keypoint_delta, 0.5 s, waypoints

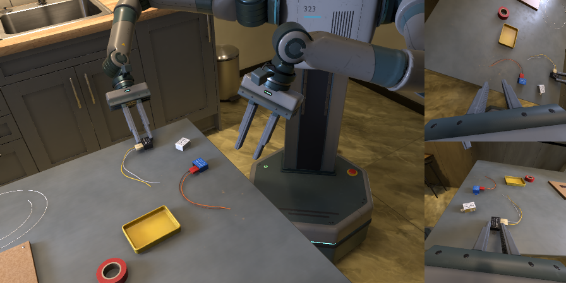R -257 655 909, 33 62 -71, -90 0 -43, 27. L 44 543 685, -36 93 -11, -81 -25 54, 38. Camera 679, -5 60 80, 100 8 0

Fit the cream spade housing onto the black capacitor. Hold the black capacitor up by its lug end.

R500505502474501488522501511 L500500500
